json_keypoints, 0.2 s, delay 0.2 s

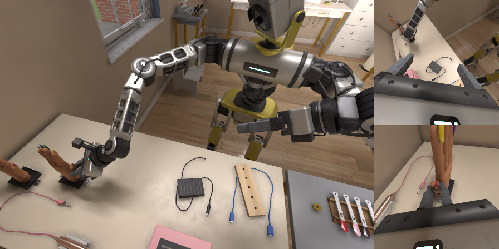R 662 -448 913, 49 -70 -53, -77 -62 11, 18. L 401 50 1162, -2 -78 -62, -82 37 -44, 110. Base. Camera 725 33 1471, -59 -31 -74, -47 88 1
{"right": {"points": [603.7, -364.7, 975.8, 676.9, -436.4, 910.5, 647.3, -460.3, 914.7]}, "left": {"points": [402.8, 143.3, 1236.7, 347.5, 73.4, 1133.4, 454.2, 25.7, 1190.3]}, "base": [0.0, 0.0, 0.000]}

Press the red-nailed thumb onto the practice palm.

{"right": {"points": [604.1, -367.6, 962.5, 670.1, -444.0, 896.9, 654.4, -456.8, 899.1]}, "left": {"points": [404.7, 141.9, 1236.1, 349.1, 72.2, 1132.8, 456.0, 24.4, 1189.4]}}
